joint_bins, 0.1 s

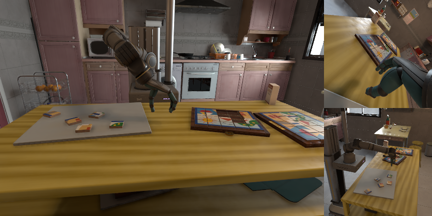R joints 46 60 64 76 -14 63 -79, 544 39 885, 1 3 -100, 11 99 3, 50, tips 12 8 104, 18 70 105, 3 70 105. Torso joints 490. Base. Camera 1123 -36 1095, -93 12 -33, 12 99 2

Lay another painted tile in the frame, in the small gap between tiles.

132 132 126 115 127 140 117 158 128 128 128 128 128 128 128 128 128 128 128 128 128
